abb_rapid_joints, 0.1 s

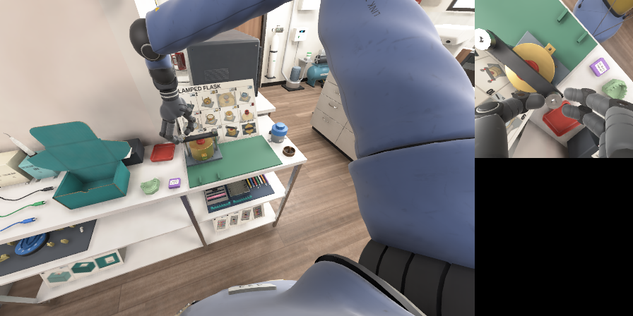R joints 122 13 -116 101 -66 27 45, 730 49 137, 0 0 -100, -67 75 0, 29, tips 0 -26 158, 15 25 160, -15 25 160. Torso joints 601. Camera 135 -26 559, 68 -20 -71, -28 -96 0
MoveAbsJ [122.2,12.8,-116.5,101.3,-65.9,27.0,45.1], vmax, fine, tool0;
g_MoveTo 28.5;
Set_thumb [0.0,-26.2,158.5];
Set_index [15.2,24.9,160.0];
Set_middle [-15.2,24.7,160.2];
Set_torso [601.0];

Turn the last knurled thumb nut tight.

MoveAbsJ [124.3,11.9,-119.4,101.8,-62.5,28.4,22.3], vmax, fine, tool0;
g_MoveTo 28.9;
Set_thumb [0.0,-26.6,158.5];
Set_index [15.2,25.4,160.2];
Set_middle [-15.2,24.7,160.0];
